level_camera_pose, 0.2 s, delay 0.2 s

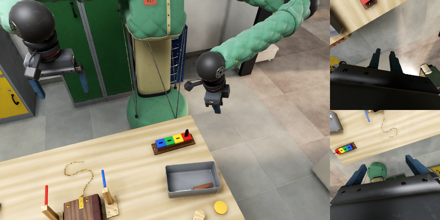R -289 453 480, 0 100 0, -98 0 -21, 110. L 198 616 570, 30 95 10, 32 -20 93, 26. Camera 798, 0 74 67, 100 0 0
R428613370500600500402500479110 L549654392530595510532480593026

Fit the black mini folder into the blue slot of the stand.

R428614370 L527662387544589514481494598027
